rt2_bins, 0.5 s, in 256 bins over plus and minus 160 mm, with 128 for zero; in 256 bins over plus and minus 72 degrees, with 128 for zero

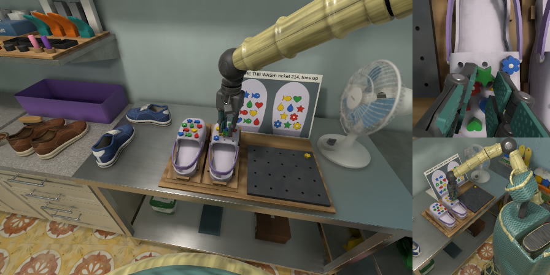R 647 166 185, 0 0 -100, 8 100 0, 22. Base. Camera 127 32 614, 68 29 -67, 39 -92 0

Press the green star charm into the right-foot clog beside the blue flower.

0 126 129 113 128 128 128 219 128 128 128
